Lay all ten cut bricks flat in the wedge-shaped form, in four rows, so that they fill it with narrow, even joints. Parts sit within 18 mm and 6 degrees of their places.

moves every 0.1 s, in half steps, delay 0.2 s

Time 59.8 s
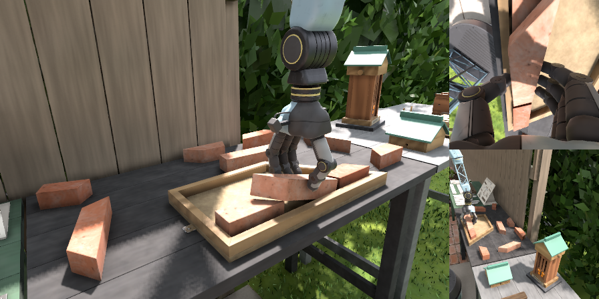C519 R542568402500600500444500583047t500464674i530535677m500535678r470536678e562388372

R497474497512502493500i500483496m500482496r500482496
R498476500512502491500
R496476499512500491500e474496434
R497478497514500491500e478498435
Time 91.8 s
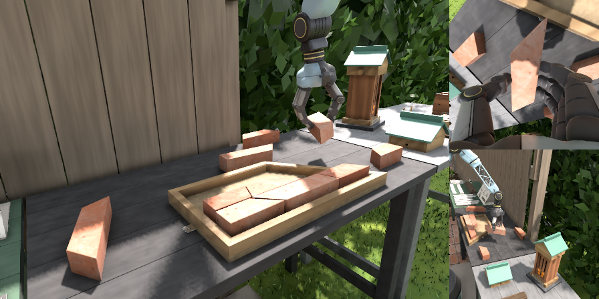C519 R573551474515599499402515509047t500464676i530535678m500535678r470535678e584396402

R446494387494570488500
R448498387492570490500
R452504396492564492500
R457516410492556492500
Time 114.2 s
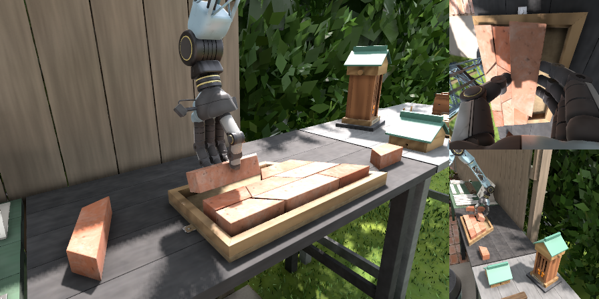C519 R499563413518594472448533579047t500464675i530535678m500535678r470535678e537408377

R503522497
R502512499
R500506500
R500500500
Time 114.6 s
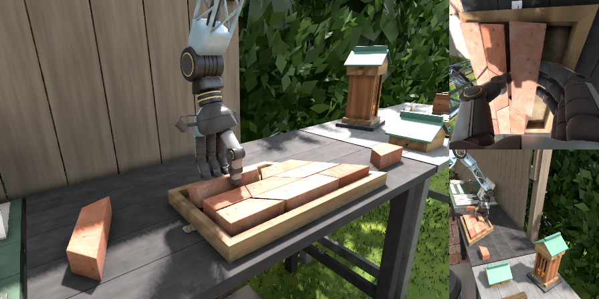C519 R500571412518594472448533579047t500464675i530535678m500535678r470535678e534413380

hold
hold
R500504500t500516496i500491498m500490498r500490498
R500506500t500501500i500499500m500499500r500499500
R500504498t500499500i500501500m500501500r500501500
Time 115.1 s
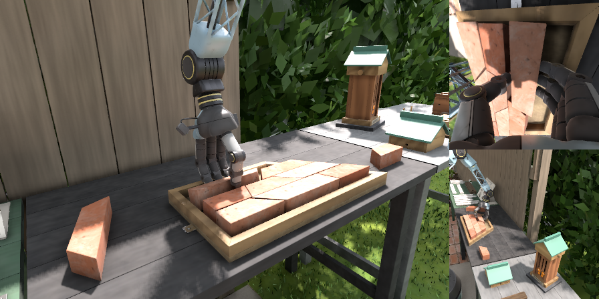C519 R500572412518594472448533579047t500464675i530535678m500535678r470535678e533414380

R503502495
R506500491t500502499i500502500m500502500r500502500
R509496488t500501499i500502500m500502500r500502500
R512494484t500497499i500505500m500505500r500506500
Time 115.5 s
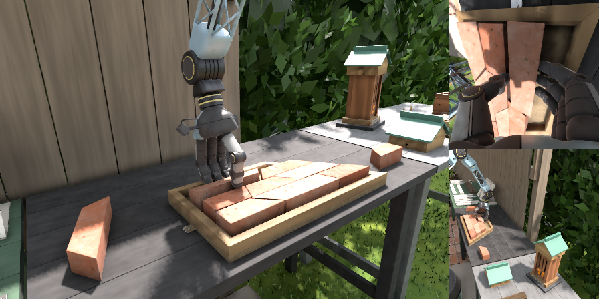C519 R500573412518594472447533579052t500460676i530535678m500535678r470535678e533413380

R512494484t500493500i500509500m500509500r500509500
R512496484t500490500i500510500m500510500r500510500
R509494488i500509500m500509500r500508500
R503478495i500506500m500506500r500505500
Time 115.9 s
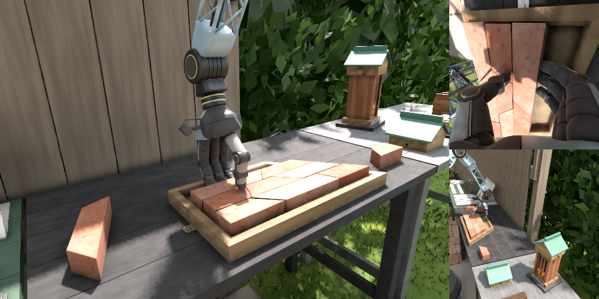C519 R502572409518595473447533579059t500458675i530541678m500541678r470541678e534411378

R497456497500498500500r500503500
R479430491503484503500i500501500m500501500r500501500
R458420478507470506500i500498500m500498500r500499500
R427442460509458506500
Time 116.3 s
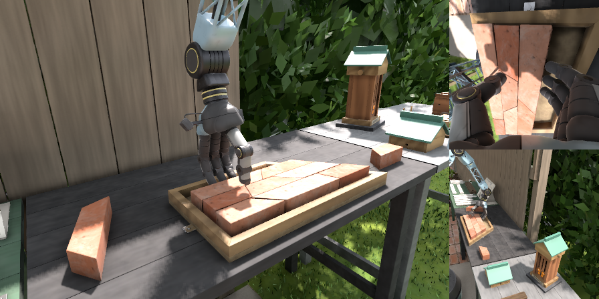C519 R502567407518595473447532578075t500451675i530550678m500550678r470549678e537408376

R405474449508450508500
R393494446508446510500r500499500
R394496444507446512500
R396496445506448512500
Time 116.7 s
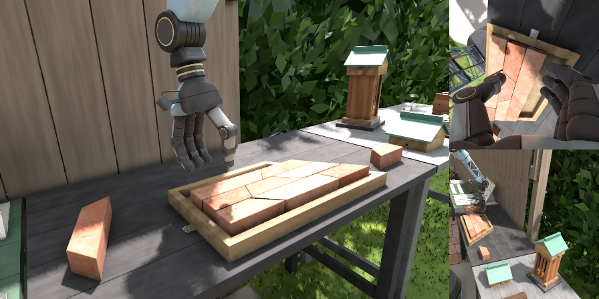C519 R488555400519597484425525561074t500451675i530548678m500548678r470548678e538402365

R396498445505448514500
R396498445505446515500
R398498445503446515500
R397510447501448515500
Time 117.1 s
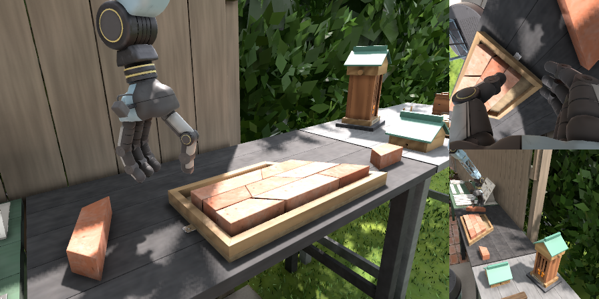C519 R465554389515599495405516528074t500451675i530548678m500548678r470548678e531406358

R401522450498450516500
R414534455497454514500
R431540463497464512500
R452538477498480508500
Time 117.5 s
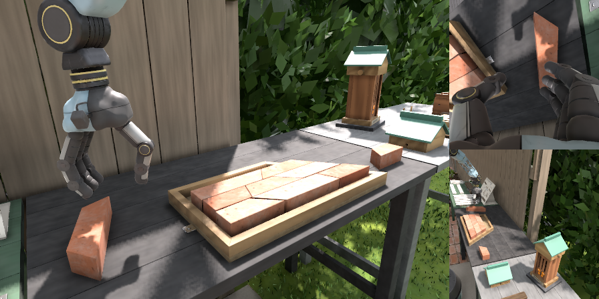C519 R442556379506600501401506489074t500451675i530548678m500548678r470548678e524412355

R473528485
R487514493
hold
hold
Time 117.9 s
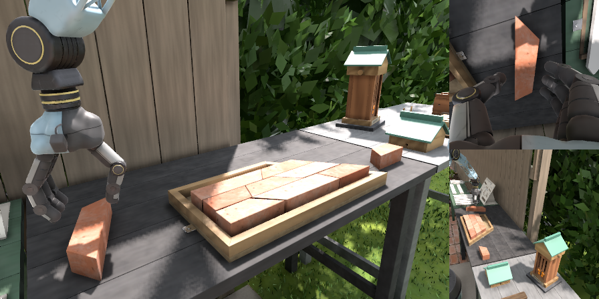C519 R431563373501600500404501471074t500451675i530548678m500548678r470548678e517420356

hold
hold
R503514503t500502501i500498500m500498500r500498500
R505530503t500505501i500495500m500495500r500495500
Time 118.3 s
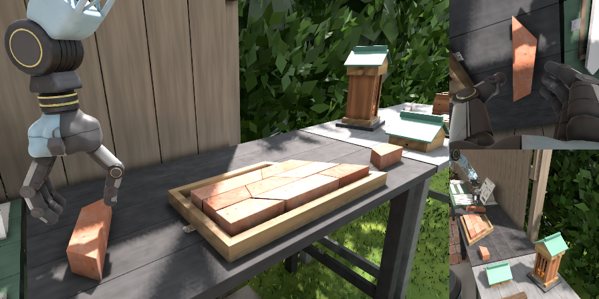C519 R430564373500600500404500472074t500451675i530548678m500548678r470548678e517420356

R505542503
R503544503500500502500t500505500i500495500m500495500r500495500
R502538500t500505500i500495500m500495500r500495500
R502530500t500505500i500495500m500495500r500495500
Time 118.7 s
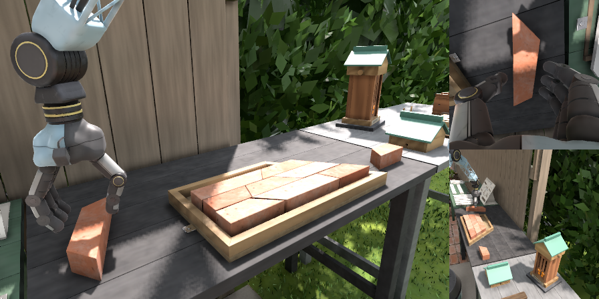C519 R431569373500600500404500472067t500454676i530545678m500544678r470545678e515423357

R500516500t500505500i500495500m500495500r500495500
R500506500t500505500i500495500m500495500r500495500
R500502500t500506500i500495500m500495500r500495500
Rt500505500i500499500m500499500r500495500
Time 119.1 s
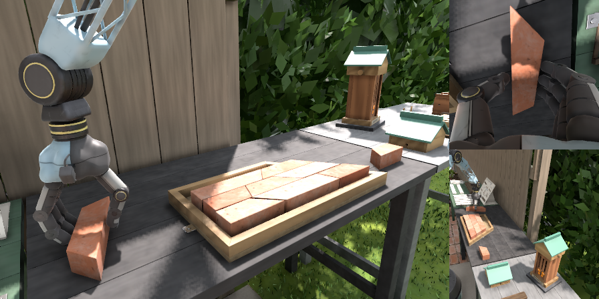C519 R431576373500600500404500472057t500459676i530539678m500539678r470540678e513426358

Rt500502500r500500499
Rt500512497i500494499m500494499r500494499
Rt500523493i500487497m500487497r500488497
Rt500532488i500482496m500482496r500482496
R500496500
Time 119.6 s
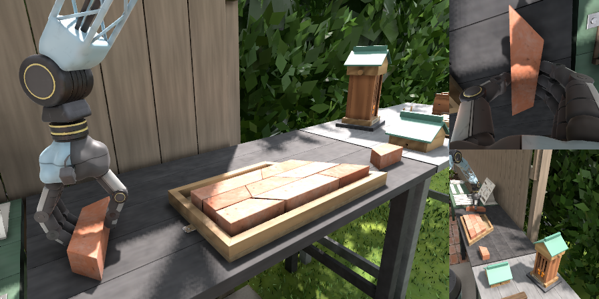C519 R431576373499600500404499472050t500463676i530537678m500536678r470536678e513427358

R500476500t500532488i500482496m500482496r500483496
R500448500
R503408503500504500500
R514380511500510498500
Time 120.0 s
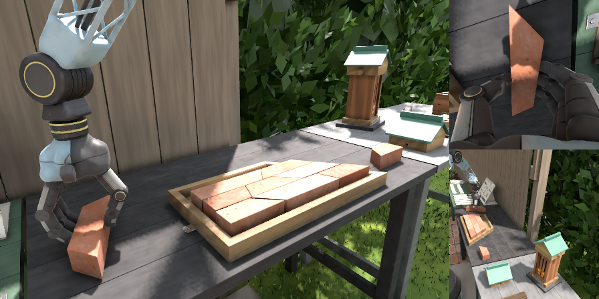C519 R431574373500600500404500472048t500464676i530535678m500535678r470535678e514426358

R541398534501524494500
R570434560502536492500
R589468576500542490500
R594482580500544490500
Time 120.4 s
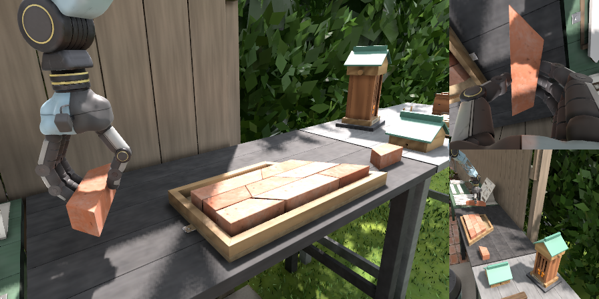C519 R437554378502600500401502484047t500464676i530535678m500535678r470535678e523414356

R597490578500544490500
R597492578498542489500
R596490580498542491500
R596492580498542491500
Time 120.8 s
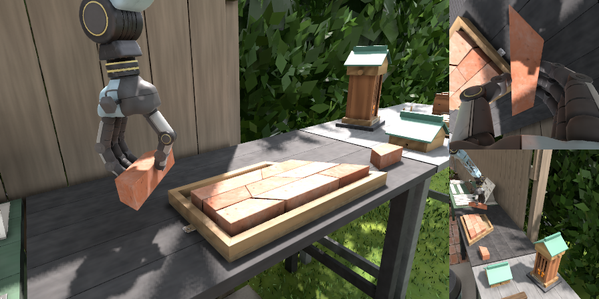C519 R458552394508600498402508516047t500464676i530535678m500535678r470535678e531406360

R595490578498542489500
R595490578496542489500
R596492580496542491500
R596492582496542493500
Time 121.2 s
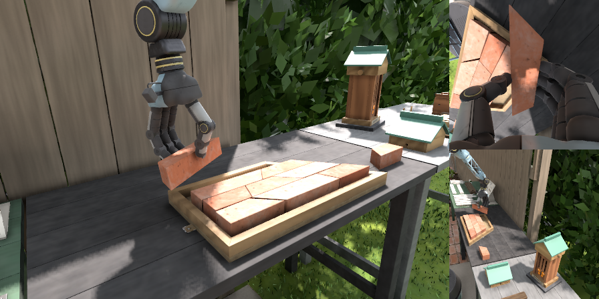C519 R479551411513599493412515546047t500464676i530535678m500535678r470535678e538402366

R594494580494542492500
R593498577494540492500
R585510569496536493500
R571518558495528495500
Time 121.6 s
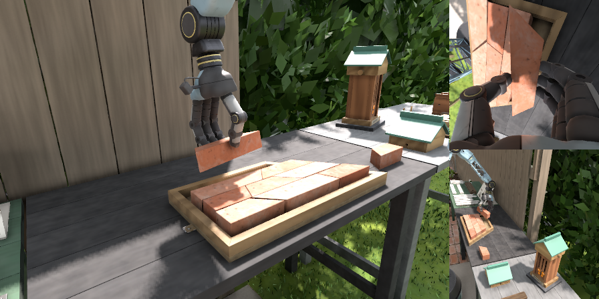C519 R501551427514598484432521570047t500464676i530535678m500535678r470535678e544401375

R548520540497516497500
R531514528
R514504511
hold
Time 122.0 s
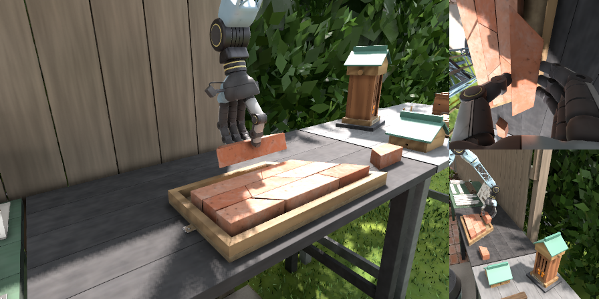C519 R515556438514597479446525580047t500464675i530536678m500535678r470535678e548404385

R500494500
hold
hold
R502500499502500500500
R505508497503502503500
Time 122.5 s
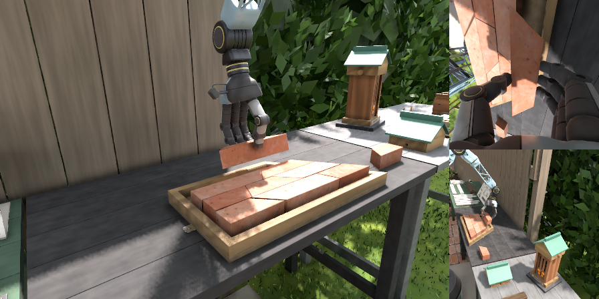C519 R516557439514597479446525580047t500464675i530536678m500535678r470535678e548405386

R503522497
R500532500
R500536500
R504534501
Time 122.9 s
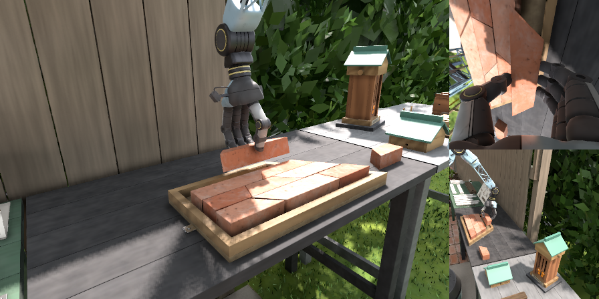C519 R516560438512597481446523581047t500465675i530536678m500535678r470535678e547405387

R506526499
R504520499
R502510499
R502504499
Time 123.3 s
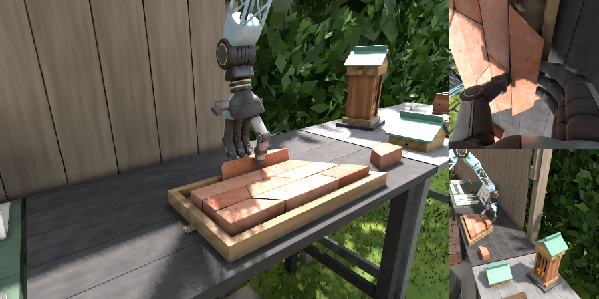C519 R517568438513597480446523581047t500465675i530536678m500535678r470535678e545410390

hold
R500496502
hold
hold
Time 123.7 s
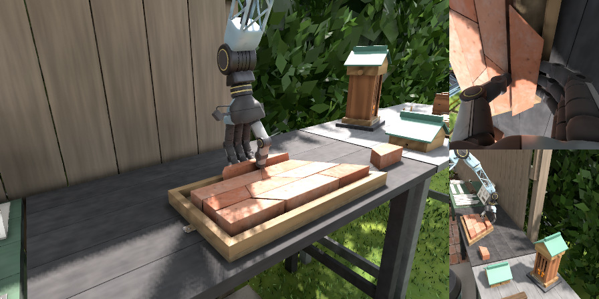C519 R517571438513597480446523581047t500464675i530536678m500535678r470535678e544411391

R500500500t500524493i500486497m500486497r500487497
R500502500t500508498i500495499m500495499r500495499
Rt500499500i500501500m500501500r500501500
hold
R502496500i500501500m500501500r500501500
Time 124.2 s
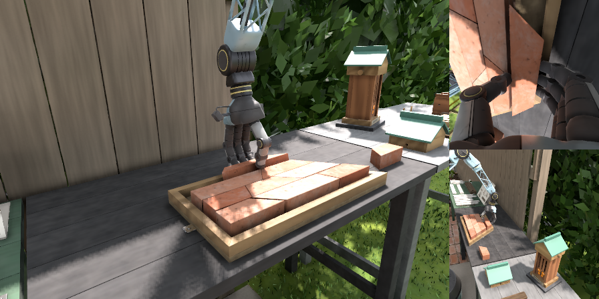C519 R517571438513597480446523581048t500464676i530536678m500536678r470536678e544411391

R500490500t500501500i500501500m500501500r500501500
R500472502t500499499i500503500m500503500r500503500
R506452501t500494500i500506500m500507500r500507500
R531430507501500502500t500490500i500509500m500509500r500510500
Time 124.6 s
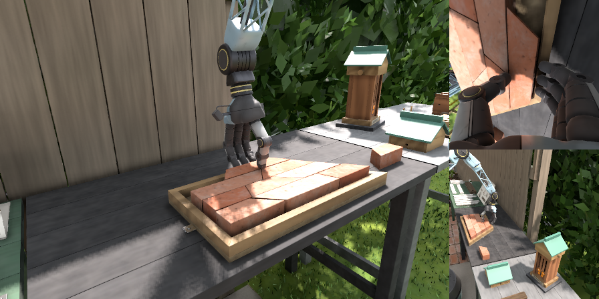C519 R517570438512597480446523581051t500462676i530537678m500537678r470537678e544411391

R561426518503500503500t500490500i500508500m500508500r500509500
R594450530505500503500
R613480537505500503500i500503500m500503500
R620496538505500503500r500501500
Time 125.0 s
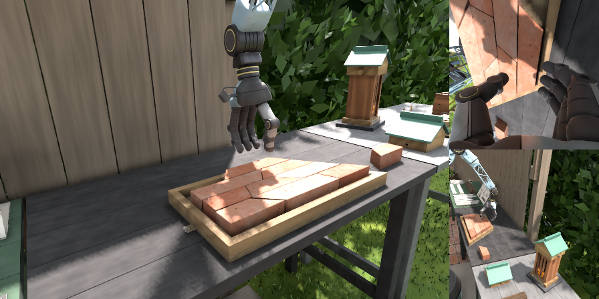C519 R524557440511598482446521581067t500455676i530545678m500545678r470545678e552402386

R622496539505500503500
R623496537505500503500
R622498539505500503500
R622498539505500503500
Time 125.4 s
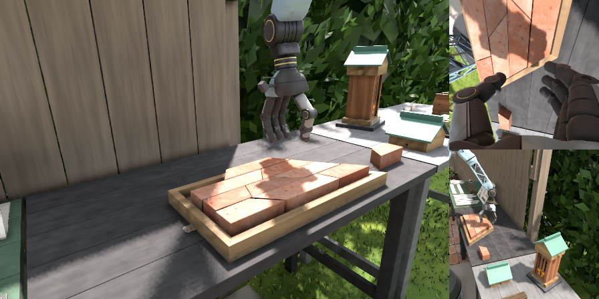C519 R549555448508599486445516582073t500451676i530547678m500547678r470547678e566395389

R620496538508500502500
R620496538508500502500
R620496538505502503500
R622496539505502503500
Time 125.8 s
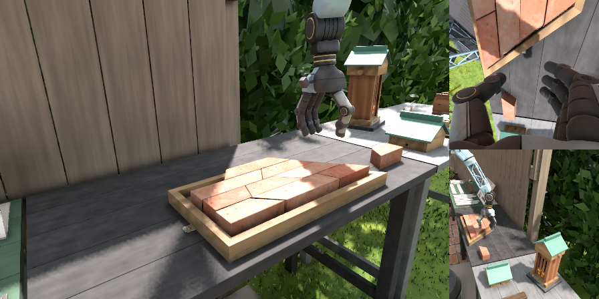C519 R576554455505599491445510583073t500451676i530547678m500547678r470547678e580392393

R620498538507500504500
R618508538507500504500
R617522537507500504500
R601536534
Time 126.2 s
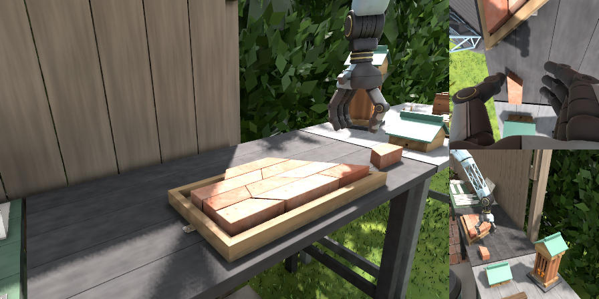C519 R602553463502600496445505583073t500451676i530547678m500547678r470547678e594391398

R582540525504500501500
R556536517504500501500
R537528511
R517514506
